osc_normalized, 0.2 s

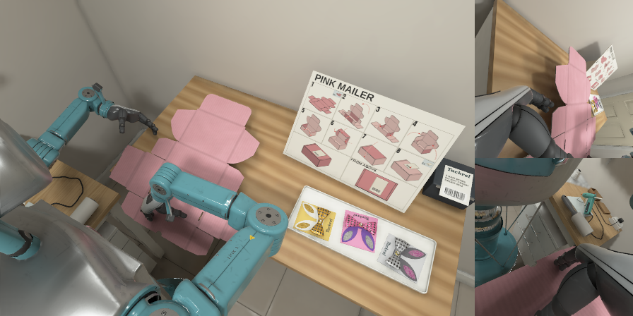R 318 44 11, 10 -21 -97, -41 88 -24, 96, tips 16 -13 123, 21 106 124, 4 106 125. L 509 274 103, -47 -88 1, -73 39 56, 96, tips 16 13 123, 21 -106 124, 4 -106 125. Base. Camera 141 -369 873, 46 31 -83, 49 -87 -6

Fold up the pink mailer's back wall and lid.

[0.004, -0.001, -0.031, 0.000, 0.000, 0.000, -1.00, 0.000, 0.000, 0.000, 0.000, 0.000, 0.000, 0.000, 0.000, 0.000, 0.014, 0.005, -0.024, -0.091, 0.164, 0.056, -1.00, 0.000, 0.000, 0.000, 0.000, 0.000, 0.000, 0.000, 0.000, 0.000, 0.000, 0.000, 0.000]
